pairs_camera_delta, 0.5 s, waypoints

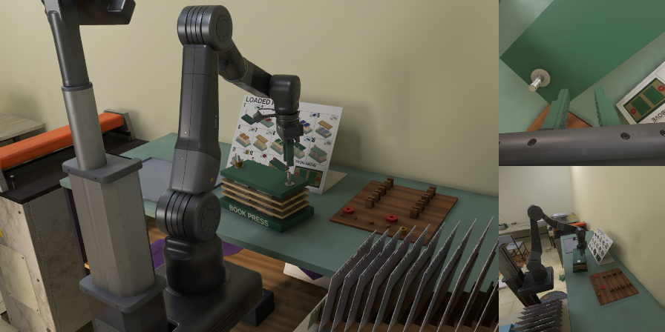R 119 -19 1533, 6 92 39, -15 -37 92, 32. Base. Camera 760, -7 -92 -39

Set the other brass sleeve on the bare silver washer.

position x=+167 y=+64 z=-82 rotation rx=-0.3 ry=+0.1 rz=-0.3 grip=+1 | base forward=+0 left=+0 turn_left=+0.0
